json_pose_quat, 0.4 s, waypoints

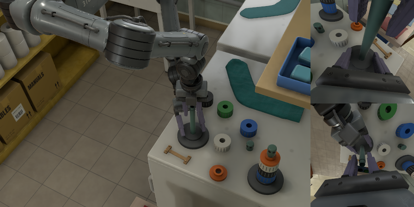R 405 -45 991, 0 0 -100, 92 40 0, 31. L 405 -45 884, 56 -64 -52, -75 -66 0, 64. Base. Camera 790 -787 1991, -38 54 -75, 87 49 -9
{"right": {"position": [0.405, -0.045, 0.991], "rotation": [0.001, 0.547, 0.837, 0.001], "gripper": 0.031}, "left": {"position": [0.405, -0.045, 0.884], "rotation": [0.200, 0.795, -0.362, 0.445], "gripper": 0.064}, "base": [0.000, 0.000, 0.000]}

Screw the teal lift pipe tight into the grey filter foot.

{"right": {"rotation": [0.001, 0.434, 0.901, 0.002], "gripper": 0.013}, "left": {"position": [0.405, -0.046, 0.884], "rotation": [0.199, 0.795, -0.362, 0.444], "gripper": 0.055}}
